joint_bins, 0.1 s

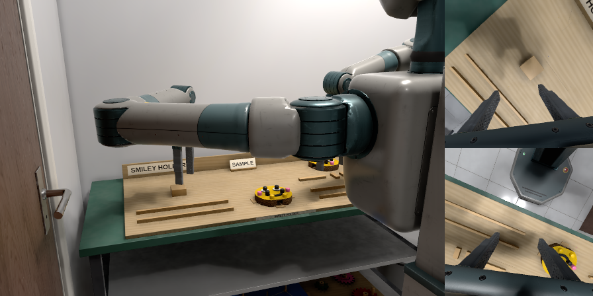R joints 108 27 -104 130 98 -76 89, 433 -74 955, 1 1 -100, -18 98 0, 90. L joints 87 57 -86 101 89 -92 -81, 602 373 919, 0 0 -100, 82 -57 0, 90. Torso joints 663. Base. Camera -504 631 1334, 91 -32 -28, -34 -94 -1

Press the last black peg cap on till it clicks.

128 128 128 128 128 128 128 179 128 128 128 128 128 128 128 179 128 128 128 128
